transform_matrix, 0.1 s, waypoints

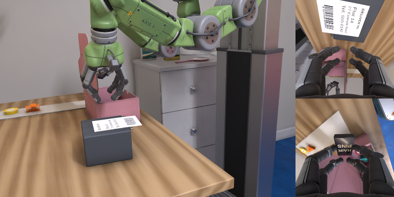R 521 -173 142, 29 8 -95, -73 66 -16, 39, tips 18 -27 147, 18 27 147, -18 11 142, -18 -12 143. L 637 175 140, -4 -34 -94, 99 -13 0, 26, tips 18 21 146, 18 -21 146, -18 -21 146, -18 21 146. Base. Camera 876 833 310, -47 -84 -27, -86 50 -5
right matrix: -0.618 -0.730 0.292 0.521 -0.743 0.664 0.085 -0.173 -0.256 -0.165 -0.953 0.142; gripper: 0.039; thumb: 0.018 -0.027 0.147; index: 0.018 0.027 0.147; middle: -0.018 0.011 0.142; ring: -0.018 -0.012 0.143
left matrix: 0.126 0.991 -0.044 0.637 0.931 -0.133 -0.340 0.175 -0.343 0.002 -0.939 0.140; gripper: 0.026; thumb: 0.018 0.021 0.146; index: 0.018 -0.021 0.146; middle: -0.018 -0.021 0.146; ring: -0.018 0.021 0.146
base: 0.000 0.000 0.000

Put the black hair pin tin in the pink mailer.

right matrix: -0.718 -0.612 0.332 0.525 -0.633 0.772 0.053 -0.157 -0.289 -0.172 -0.942 0.140; gripper: 0.024; thumb: 0.018 -0.015 0.144; index: 0.018 0.010 0.142; middle: -0.018 0.013 0.143
left matrix: 0.123 0.992 -0.040 0.636 0.931 -0.130 -0.340 0.174 -0.343 0.005 -0.939 0.140; gripper: 0.025
base: 0.000 0.001 0.000
